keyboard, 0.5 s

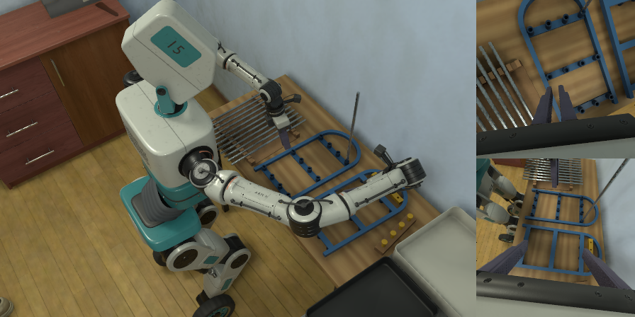R 304 1228 865, -27 84 47, 87 0 50, 128. L 79 1386 1178, 20 97 -11, 30 -16 -94, 15. Base. Camera 2189, -6 78 63, 100 8 0

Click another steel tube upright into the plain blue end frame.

L> a66 f7 w12 k4 q8 j18
